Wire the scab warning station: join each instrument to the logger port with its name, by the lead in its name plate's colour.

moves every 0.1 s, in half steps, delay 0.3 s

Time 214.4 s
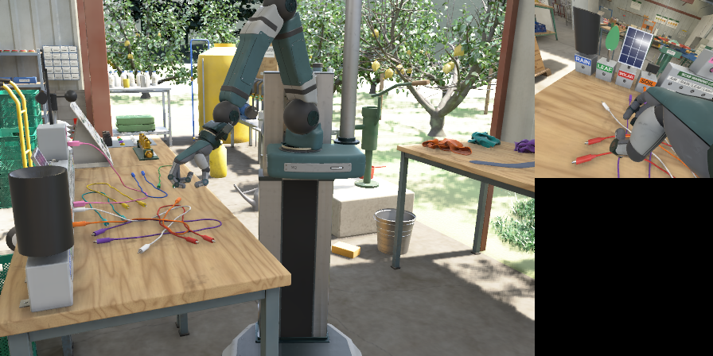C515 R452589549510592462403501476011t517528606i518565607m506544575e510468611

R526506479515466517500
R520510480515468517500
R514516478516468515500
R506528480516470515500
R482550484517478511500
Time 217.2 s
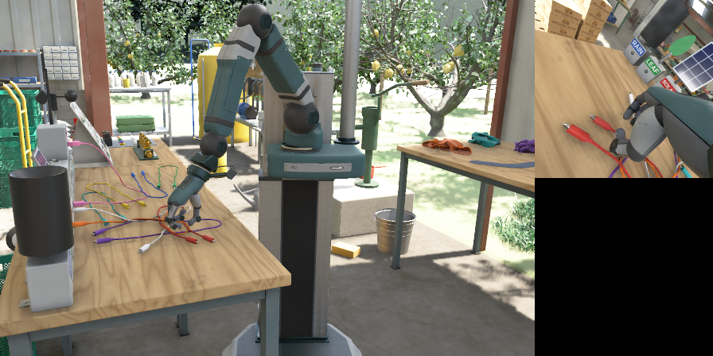C515 R448614542500600500429499429011t517528606i518565607m506544575e492481592

R506532494
R504526498
hold
hold
Rt500505500i500496501
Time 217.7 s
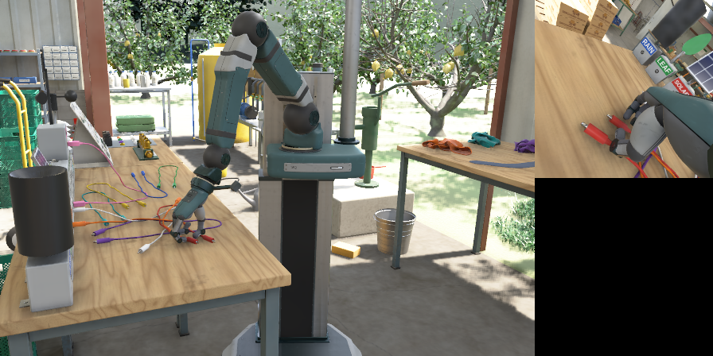C515 R451623539500600500432500427011t517528606i518565607m506544575e489487585

R500504500
Ri500495500
Ri501495500
Rt501502500i501495500
Rt500502500i500496501
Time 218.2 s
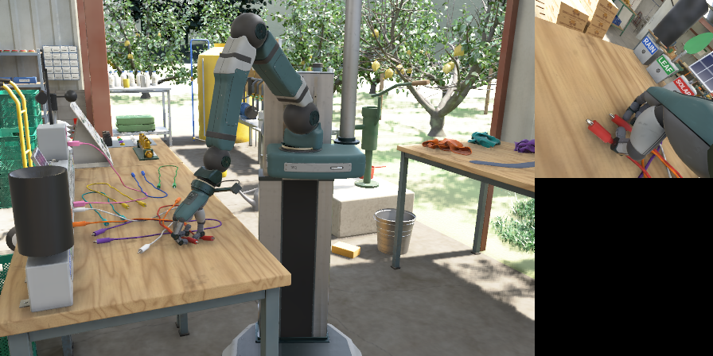C515 R452623539500600500432500427007t517531607i518562608m506544575e488488584

Rt501500500i499500500
Rt500502499i500498499m500500499
Rt501505498i501495498m500500497
Rt501506498i501494498
R501502503500502500500m500500497
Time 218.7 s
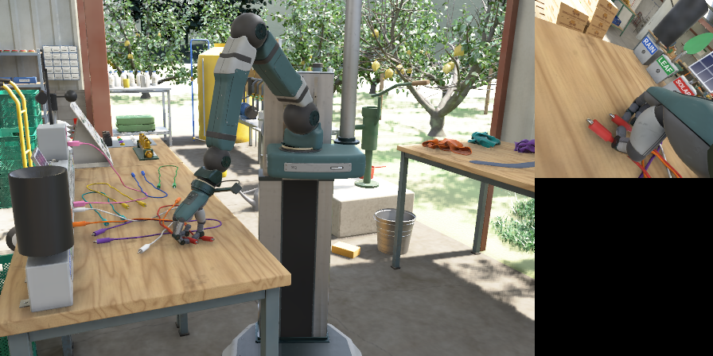C515 R452623539500600500432500427003t517533607i518558608m506544575e488488584

R501502503494512494500m500500497
R499502502489522488500m500500497
R499500502485530486500i501495498m500500497
R501500503483532486500
R501500503480532487500m500500497
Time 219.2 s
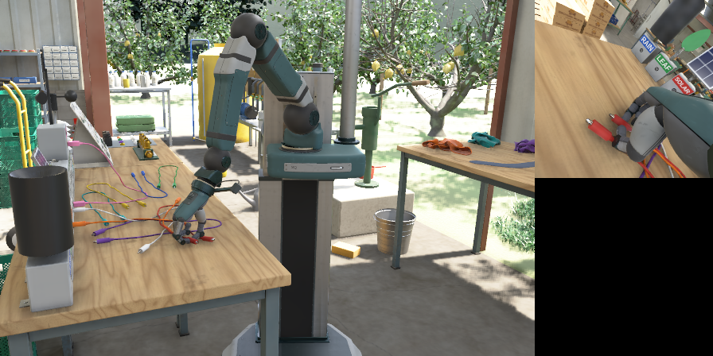C515 R452623539502600497428500430002t517534606i519557607m507544570e488488584

R501502503480532487500
R499502502479532489500t501506497m500500497
R499502502477530488500
R501502503476530489500m500500497
R501502503475528491500
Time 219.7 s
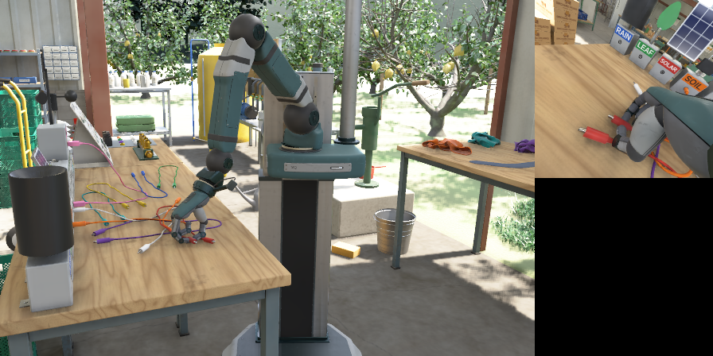C515 R452623539512597479412500452001t517534606i519557608m507544566e487488585

R501502503472528491500
R502502501471526493500
R502504501470526495500
R502504501467524495500
R499502502467522495500
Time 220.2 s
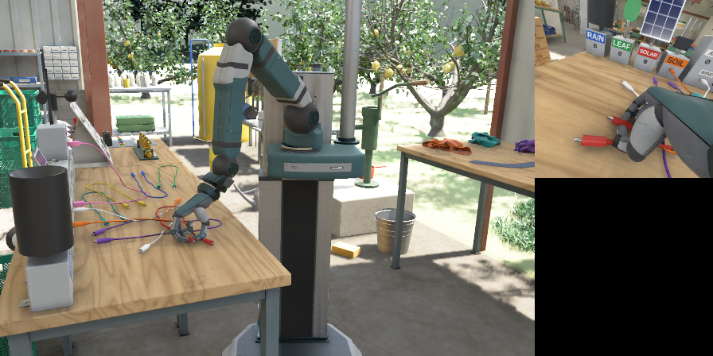C515 R452623538511588455403500476001t517534606i519557608m507544563e485491583

R499502502471518498500
R500502500479512499500
R500502500
R500502500
hold
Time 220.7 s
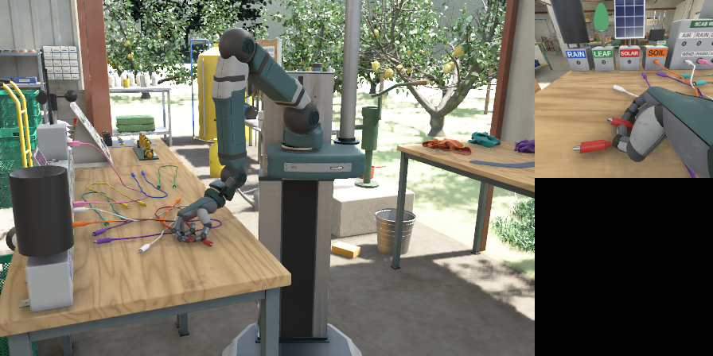C515 R452623537504573432400500494001t517534606i519557608m507544563e481498579

hold
hold
R498478499
R495454497500500500500t502512494i503487493m500501502
R483440489497508491500t503522486i504479485
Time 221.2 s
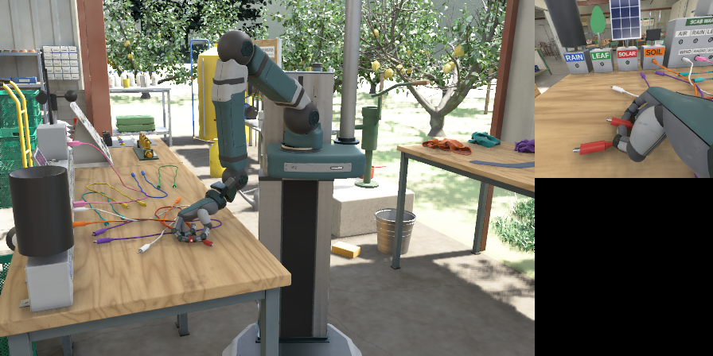C515 R452623537503572430400500495001t517534606i519557608m507544563e480499578

R469444482494516480500t505529479i507474478
R455458473491522473500m500500499
R449474472491524473500i507474478
R448486473491526473500
R447490475491526473500
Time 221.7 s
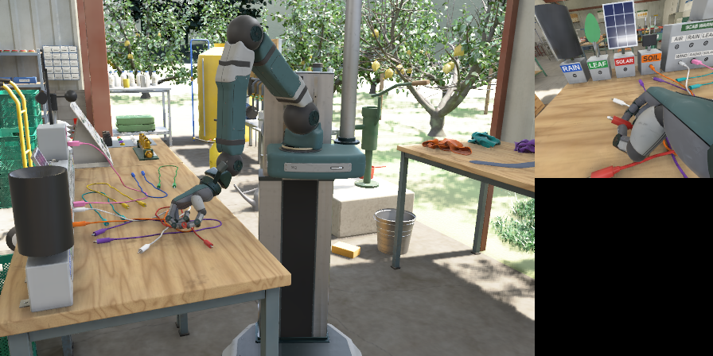C515 R448611534505569428400509502000t517536605i519556607m507545565e486489585

R448492478491528473500
R448494481491528473500
R448494481491530473500
R449496483491530473500
R448496485493530474500
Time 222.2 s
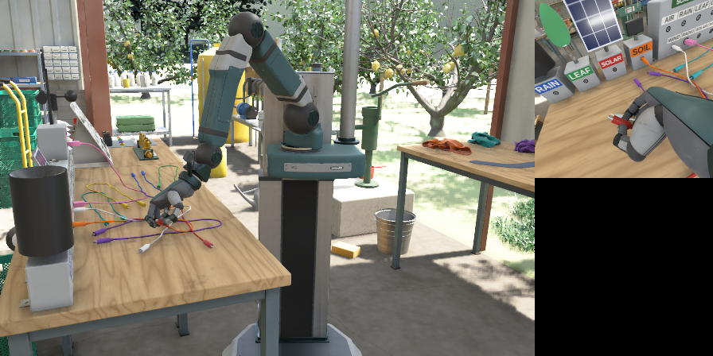C515 R435608527504562421409534523000t517536605i519556607m507545563e486487588

R449498486495530475500
R450496489495530475500
R452496490494530477500
R452498493494532477500
R454500494494532477500
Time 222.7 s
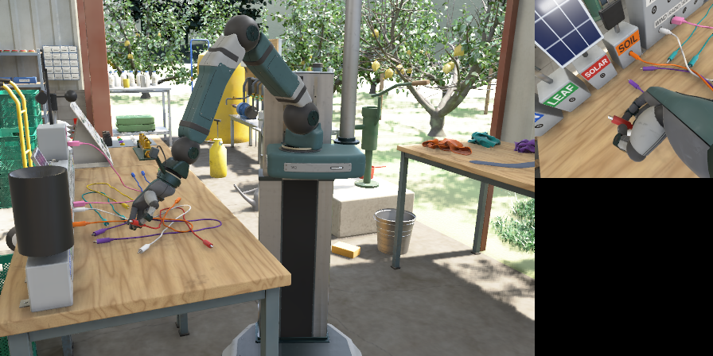C515 R422607523496556417428556541000t517536605i519556607m507545563e484489587

R453500496495532478500
R454504497495532478500
R455508499494534480500
R456514498496532481500
R453520496496528483500
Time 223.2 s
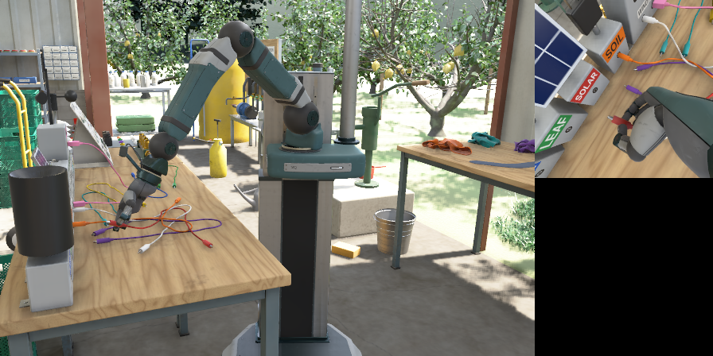C515 R410606521484554417455571555000t517536605i519556607m507545563e480493586

R451528492499522487500
R454532489500514493500
R463528490
R480518494
hold
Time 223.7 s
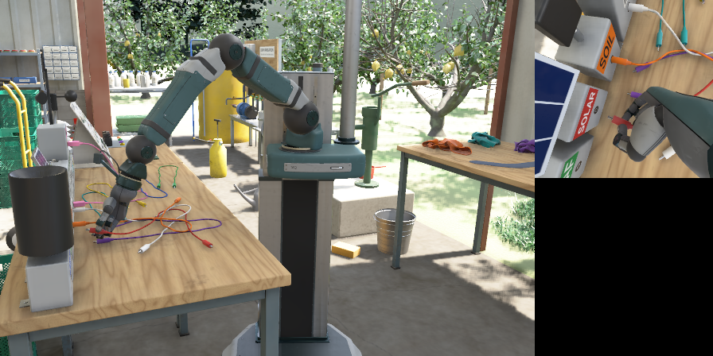C515 R398611519473555421480577560000t517536605i519556607m507545563e473501584

hold
hold
hold
hold
hold
R498502496498504499500
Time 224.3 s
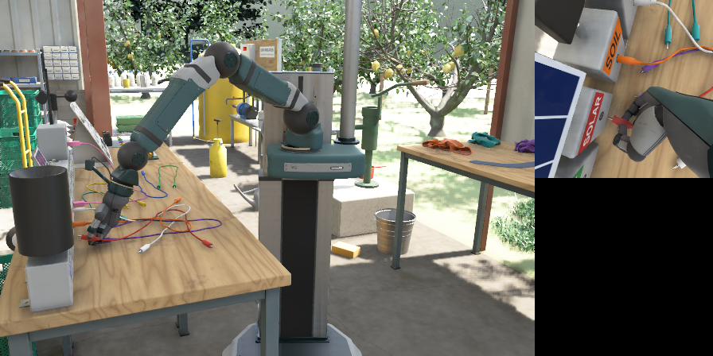C515 R394615518472555421481577561000t517536605i519556607m507545563e470506582

R495504492498506496500
R494506491498508496500
R494504491499506497500
R494502494498504499500
R494502494
R493502496
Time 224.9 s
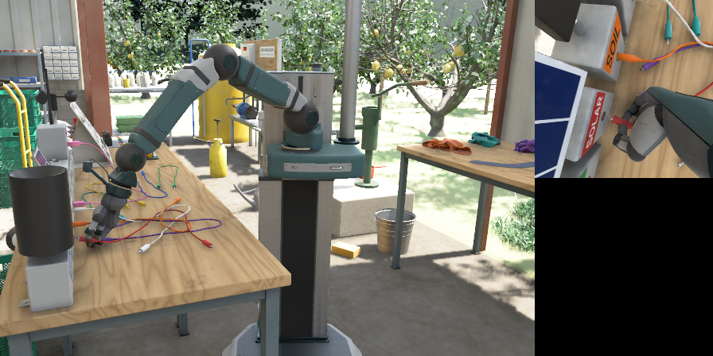C515 R393615517470555422485578560000t517536605i519556607m507545563e470508581

R492500497
R493496500
R493494503
R495494504500502500500
R494492506
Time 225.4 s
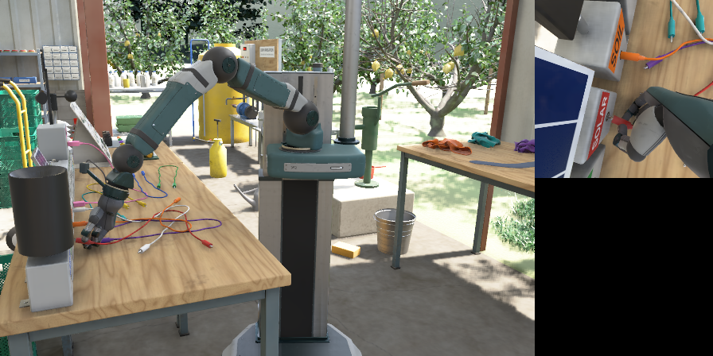C515 R391616515469554422486579560000t517536605i519556607m507545563e469510581

R494492506
R494490506
hold
hold
hold
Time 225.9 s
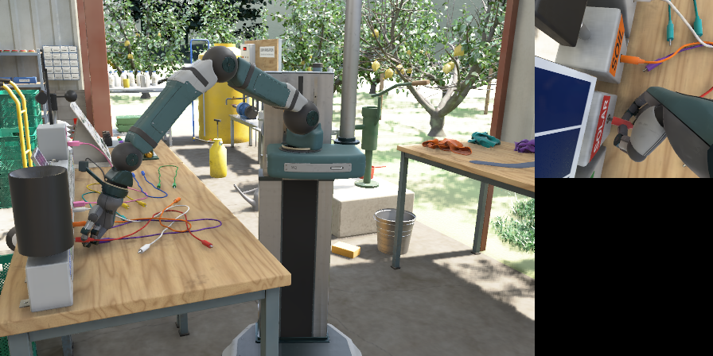C515 R391615516469555422487578561000t516536606i519556607m507545563e469509581

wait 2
R490494501
R487492501499502502500
R486490500
R484492499
R482492498
R481492497
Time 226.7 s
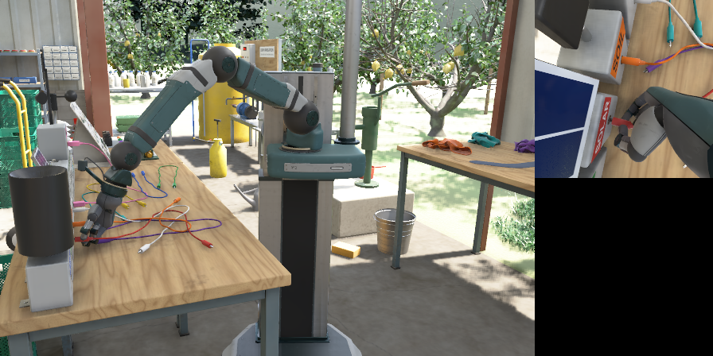C515 R390614517469555423487578561000t516536606i519556607m507545563e469509581

R480492494
R483494494
hold
hold
R484492495
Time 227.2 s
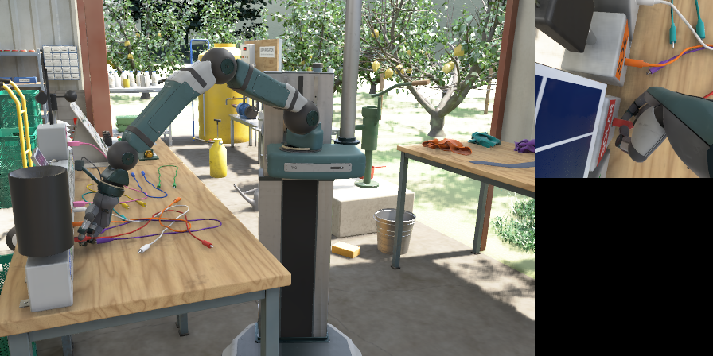C515 R388614516468555423488578561000t514536606i519556608m507545563e468511581

hold
R486494496t507522485i505478484
R492496497t503508496i502491496
R500500500500500500500t500499500i500501500
Rt500497500i499503500
Rt500495500i499504499
R502500501500500500500t503492500i499507499m500499505
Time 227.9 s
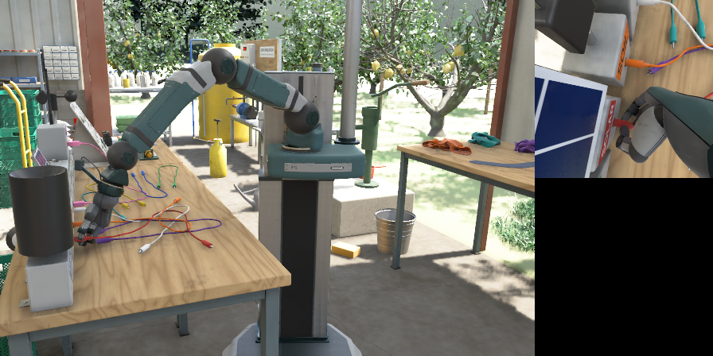C515 R388614516468555423488579561000t513536606i519557608m507545563e468511581

R505496503t504493501m500500506
R512484518t504498500i500503500m500500506
R518470531t502501500m500500506
R530456531504490505500t501502500
R539448521506476509500m500500504
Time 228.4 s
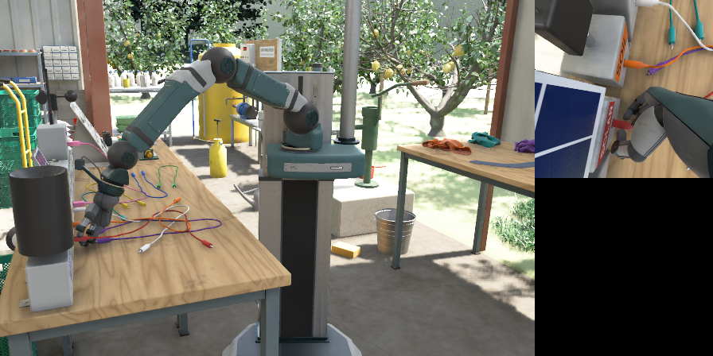C515 R389614517468555423488579561012t516527606i518565607m507544568e468510582

R544448505510468511500
R543454497511464512500t500499500i499501500
R540464493510464514500
R540474493510464514500
R543480492510464514500
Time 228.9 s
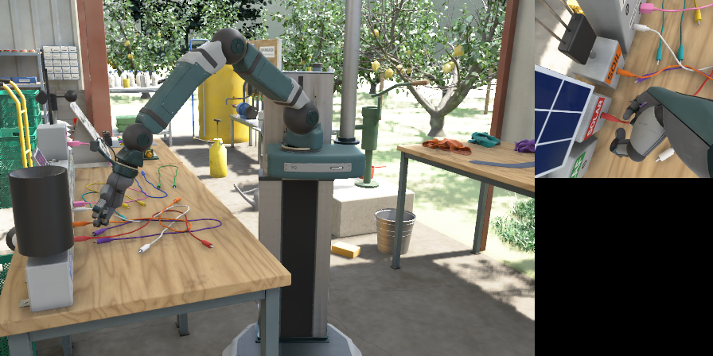C515 R398602522477557421473574561010t517529606i518565607m507544574e474497587

R543484492510464514500
R544490495510466514500
R543492497510466514500
R544494498510464514500
R544496498510464514500
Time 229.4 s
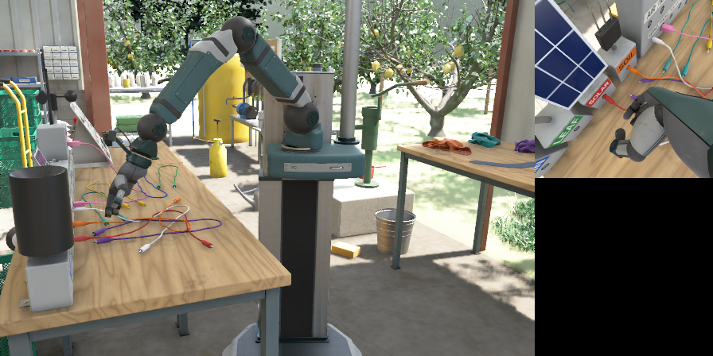C515 R409597521495562422446564554012t517528606i517566607m507544574e481490589

R543498499510466514500
R544500502510466514500
R544500502512466515500
R546500503512466515500
R544502505511466517500
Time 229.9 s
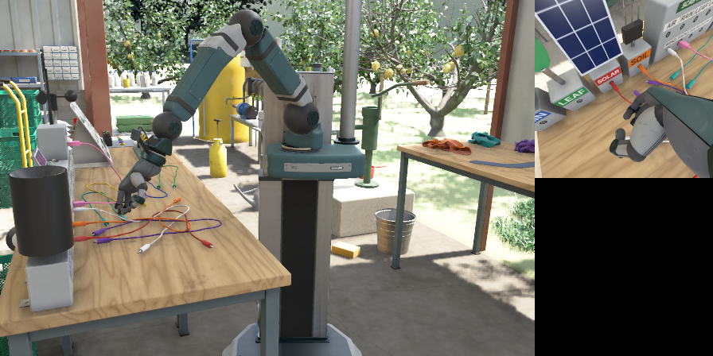C515 R420596521510569429424551539012t517528606i517566607m507544574e486485591

R545504508511466517500
R545506508512466515500
R544506509512466515500
R543508511511466517500
R543508511511466517500
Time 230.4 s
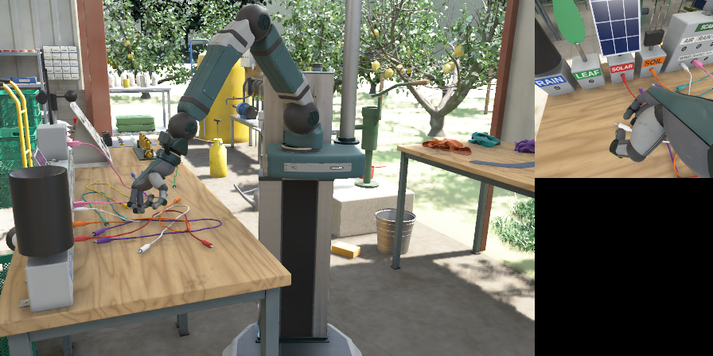C515 R432597523520578441409537517012t517528606i517566607m507544574e491482592

R543510511511466517500
R542512513511466517500
R541514515511466517500
R540516516511466517500
R540522516510468518500
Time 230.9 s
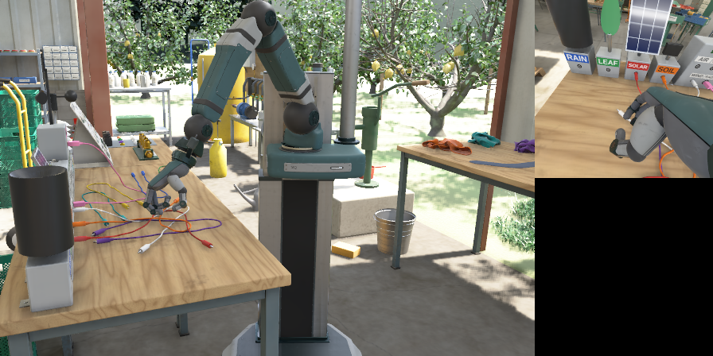C515 R443599527523586455403522492012t517528606i517566607m507544574e495479594

R540526516510468518500
R538532518512468518500
R536536518512468518500
R534536517509472515500
R530530517507476514500
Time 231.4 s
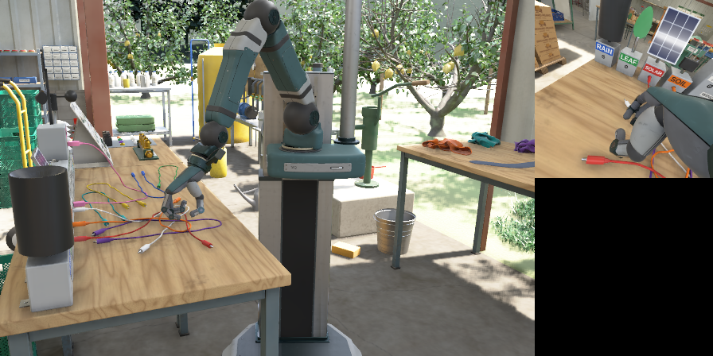C515 R452605532519594470407508465012t517528606i517566607m507544574e497478594

R525524514507482512500
R517518511505486508500
R508510505502492504500
hold
hold
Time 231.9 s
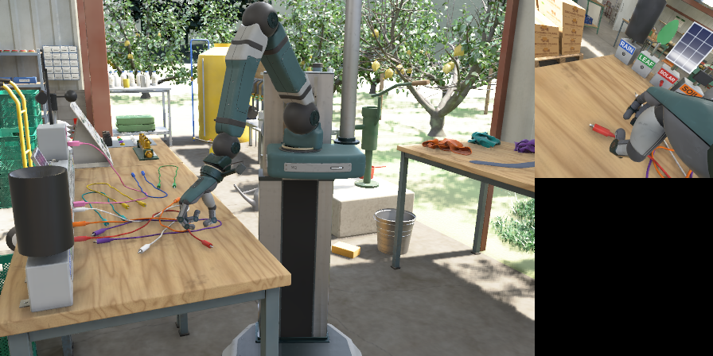C515 R459613537513597481416501446012t517528606i517566607m507544574e496480590

hold
hold
R500500500500500500500
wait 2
R510514488500496500500
R518528476500492500500
R518538476
R510538485500496500500
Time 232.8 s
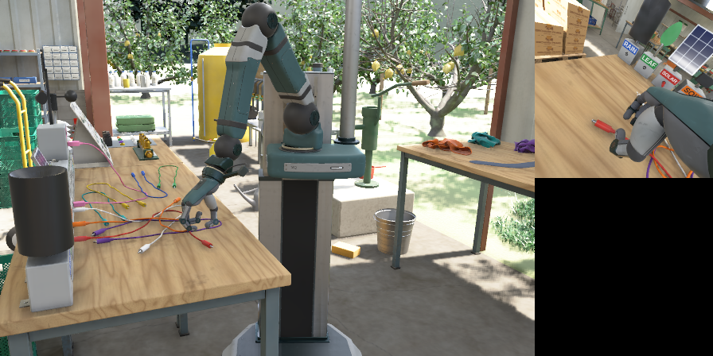C515 R460614537512598482417500444012t517528606i517566607m507544574e496481589

R504532493500498500500
R502524497
R503514499
hold
Rt501505500i501495500
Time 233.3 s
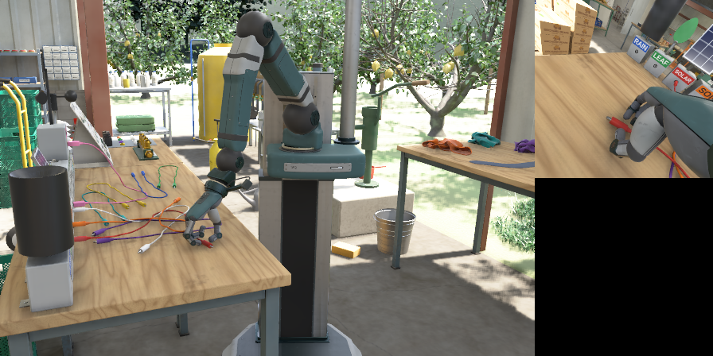C515 R463623533513598483420500440012t517528606i517566607m507544574e493487582

hold
hold
Ri500495500
hold
Rt499502501i500496501
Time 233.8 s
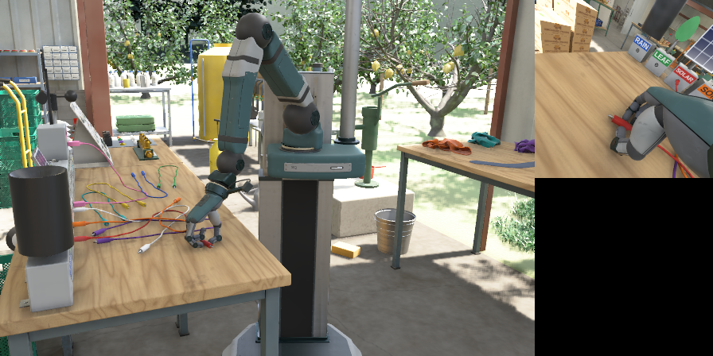C515 R463623533513598483420500440006t518532606i518561607m507544574e492488581

Rt500499500i500499500
Rt500501499i500498499m500500499
Rt500503498i501496497m500500497
Rt500504498
R500502500498502499500t500505498i501495498m500500497
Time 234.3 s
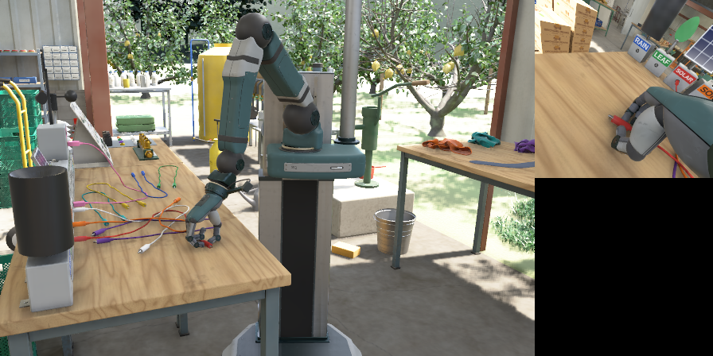C515 R463623533512598483420500440003t518533606i518558608m507544574e492488581

R500500500493510496500m500500497
R499500502487518491500t500503499m500500497
R499500502483524489500i500496499m500500497
R501500503480526487500t500501500i500498500m500500497
R502500501477526488500i500497499m500500497
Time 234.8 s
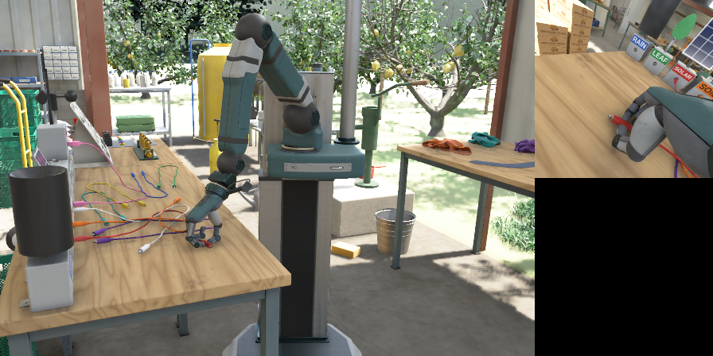C515 R463623533514597480417500444001t518534605i519557607m507544570e492488581

R502502501476526489500t500502499m500500497
R500502500475524491500i501496498
R499502502475524491500t501503498m500501498
R501502503472522491500t501504498i501495498
R502502501471522493500i501495497
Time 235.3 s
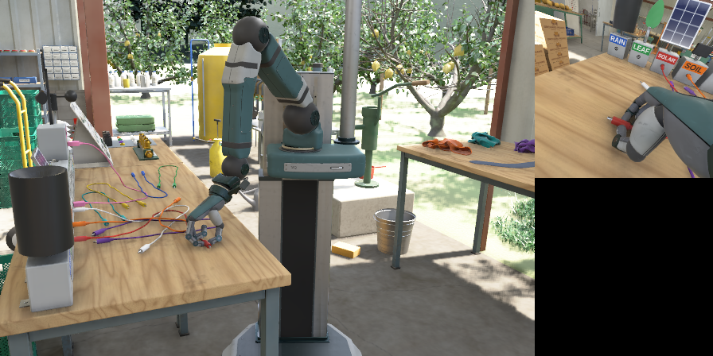C515 R463623532516590459407500464002t518534606i518557608m507544565e490490579

R502502501471520493500m500500499
R500502500473516494500
R500502500482510498500
R500502500
hold
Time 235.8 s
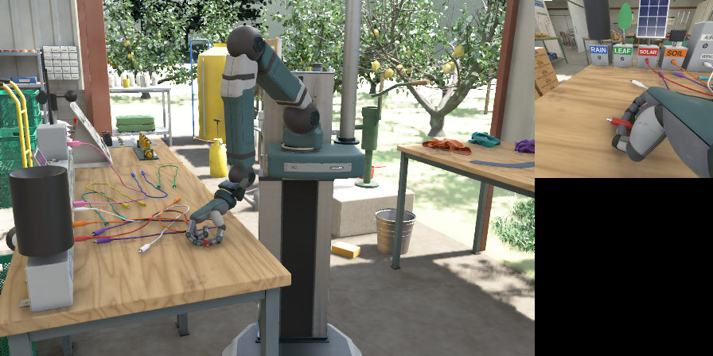C515 R463623532512576436402500482002t518534606i519557607m507545563e487496576

R500502500500500500500
hold
hold
R500476500t500507497i501493497m500500501
R499450497t502516491i503485491m500499502
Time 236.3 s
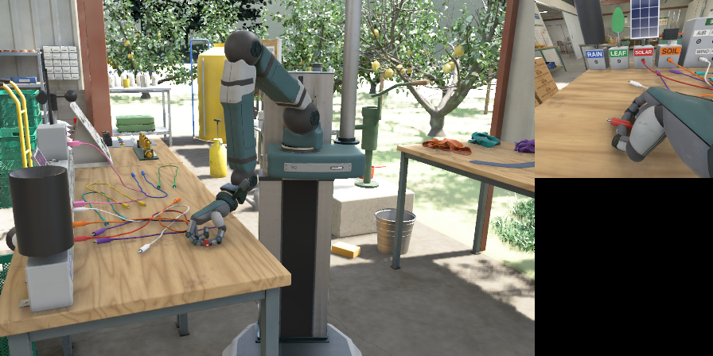C515 R463623532511572431401500485002t518534606i519557607m507545563e485499574

R504422486496498502500t503525483i505477482
R514410475492494505500t504528480i506475480m499500500
R522402459487492506500t504526482i506476482m500501498
R527404455484490506500t503522486i505479486m500500497
R516402458482494505500t502518489i504482489m500501497
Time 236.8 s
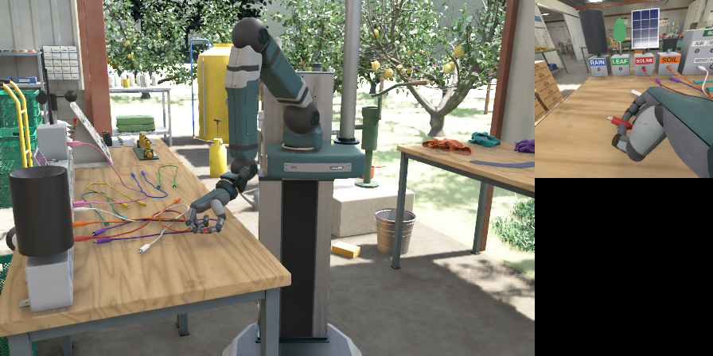C515 R464612530511571430401499484000t518535605i519556607m507544565e490491579

R497406472484502499500t502517490i504484490
R461432498489514491500t502520487i504482487m500501500
R429466525496526483500t503523485i505479485
R410494547503532478500t502519488i504482488
R409506555503534478500t502517490i504484490
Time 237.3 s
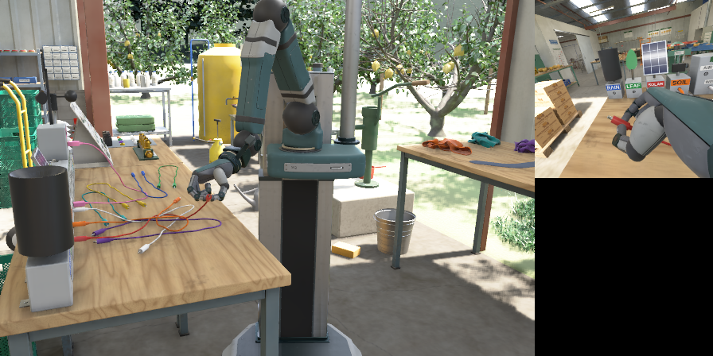C515 R466587521511562422402494482001t518535606i519556608m506546561e503477591

R413514565504534479500t502520487i504481487
R414516570504534479500t503523485i505479485
R418516575504534479500t504525482i506477482
R423516579503534478500t504527479i506475479m500499501
R428516585503534478500t504528478i507474478
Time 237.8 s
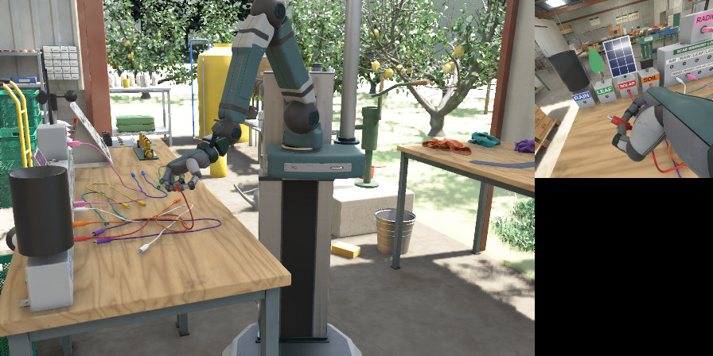C515 R445587533501562421401513509001t518535606i519556608m507546562e501474600

R432514587501534479500
R437512590501534479500
R440512592501534479500
R446510594500534481500
R450510596499534480500
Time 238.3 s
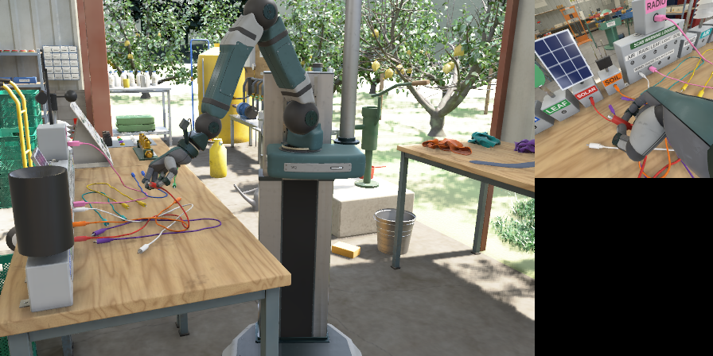C515 R426590553489564424412530538000t519536606i519556608m507545563e496474606

R456508598499536480500
R459508600499536480500
R462508599498534482500
R460510598498534482500
R456512598498534482500
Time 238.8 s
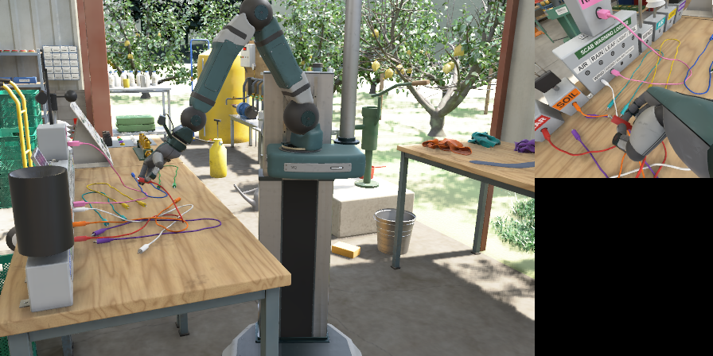C515 R414593576478566428435545561000t519536606i519556608m507545563e492474613

R448512595498534482500
R431516584496532483500
R415522569496528483500
R401530538498518489500
R394536512499510494500
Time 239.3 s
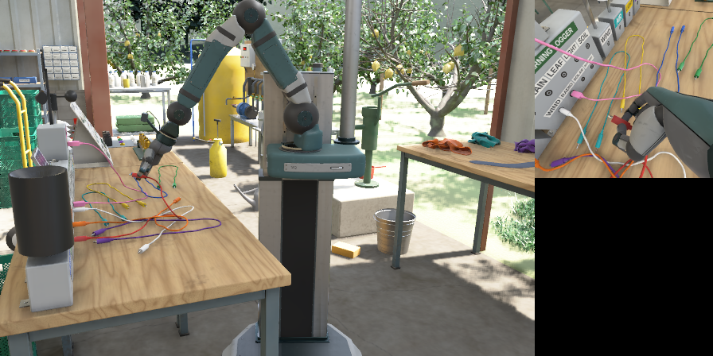C515 R402596599468568434464555575000t519536606i519556608m507545563e487476620

R396542492499504497500
R402546482
R416546479500498500500t504529478i507472477
R430544479
R448538481
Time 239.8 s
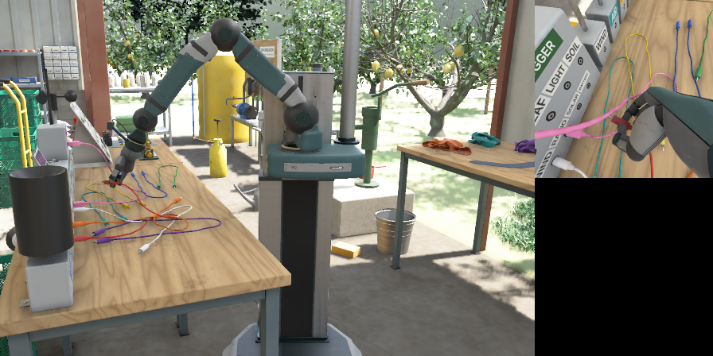C515 R377604604467570437478559577000t519536606i519556608m507545563e469489621

R462532485499498502500
R479518491
R493506496t504528479i507473478
Rt503525482i506475481m500501499
Rt502522486i505478485m500501498
